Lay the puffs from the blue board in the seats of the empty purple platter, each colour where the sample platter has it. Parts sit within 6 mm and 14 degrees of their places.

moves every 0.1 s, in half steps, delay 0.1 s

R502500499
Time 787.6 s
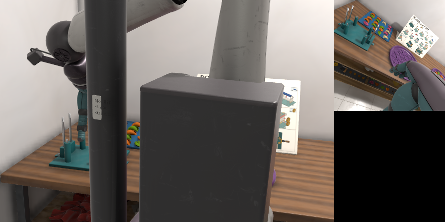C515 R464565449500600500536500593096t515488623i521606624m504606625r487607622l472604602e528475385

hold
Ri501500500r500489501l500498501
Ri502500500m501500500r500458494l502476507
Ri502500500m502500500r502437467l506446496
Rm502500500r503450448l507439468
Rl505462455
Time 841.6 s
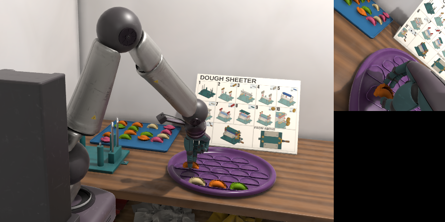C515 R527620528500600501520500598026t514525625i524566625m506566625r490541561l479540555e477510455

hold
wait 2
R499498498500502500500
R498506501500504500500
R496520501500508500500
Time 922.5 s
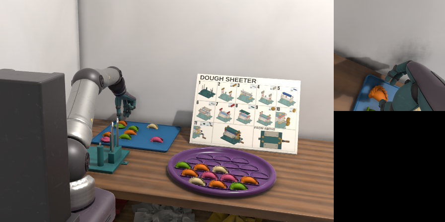C515 R457621653500600500541500591040t515520624i524575626m506574625r490540566l479539560e442559539

R501522497
hold
hold
R501500497
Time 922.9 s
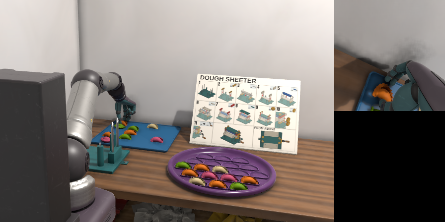C515 R457626654500600500541500591040t515520624i524575626m506574625r490540566l479539560e441560539

hold
hold
Rt500504500i500494500m500495500
hold
Rt499504500i500494500m500495500
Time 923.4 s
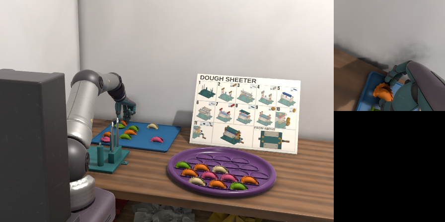C515 R457627654500600500541500591035t516521624i524572626m506571625r490540566l479539560e441560539

Rt499503500i500494500m500495500
Rt500499500i500499500m500495500
Rm500495500
Rt501500500i499498499m500500499
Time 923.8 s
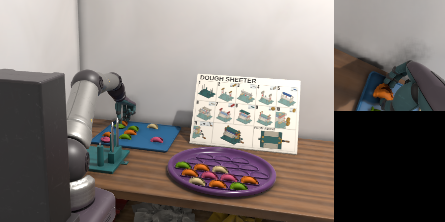C515 R457626654500600500541500591030t515522624i524568626m506566625r490540566l479539560e441560539

Rt500506499i499495499m500500499r500500499l500501499
R501496497r500500497l500500498
R501484497m500499500l500500497
R503468497r500500497l500500497
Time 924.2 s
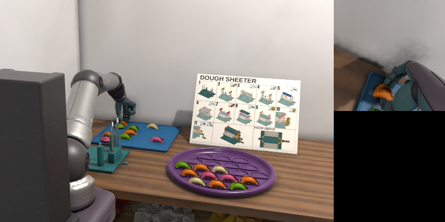C515 R457626654500600500541500591028t514523624i524566625m506566625r490540564l479539558e441560539

R507446489r500501497
R516430475l500501498
R538426446500498500500
R559434417500496500500
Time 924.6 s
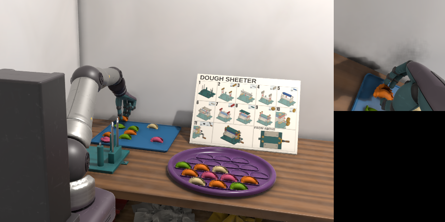C515 R458619652500600500540500591028t514523624i523566625m506565625r490541561l478540555e441556538

R578454393
R586472381500494500500
R591488377498494501500
R593494376498494501500
